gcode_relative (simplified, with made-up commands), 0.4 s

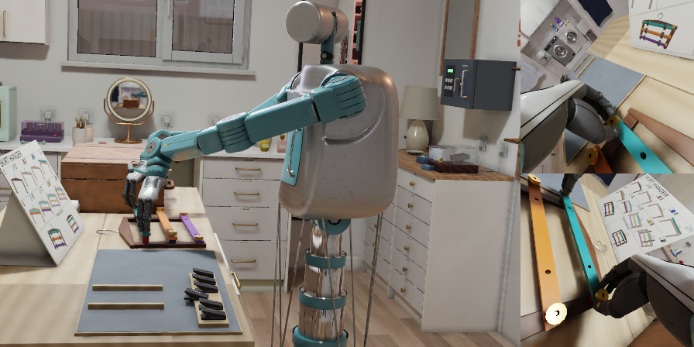R 567 -245 59, 0 0 -100, 74 68 0, 22, tips 15 28 125, 24 64 126, 7 65 125. L 541 73 62, 0 0 -100, -18 -98 0, 19, tips 15 -30 124, 24 -64 125, 6 -64 125. Base. Camera 559 2048 530, -16 -97 -15, -99 16 5

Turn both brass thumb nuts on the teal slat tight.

T1 G91 G1 X0.0 Y0.0 Z0.0 A0.0 B0.0 C-3.0 S1.8
T1 M100 (thumb) 1.2 17.7 -5.7
T1 M100 (index) -1.1 -9.3 -3.0
T1 M100 (middle) -1.2 -8.3 -4.1
T2 G91 G1 X0.0 Y0.0 Z0.0 A-0.1 B0.0 C-3.0 S2.8
T2 M100 (thumb) 0.3 -2.3 -0.2
T2 M100 (index) -0.1 0.6 -0.3
T2 M100 (middle) 0.0 1.2 -0.5
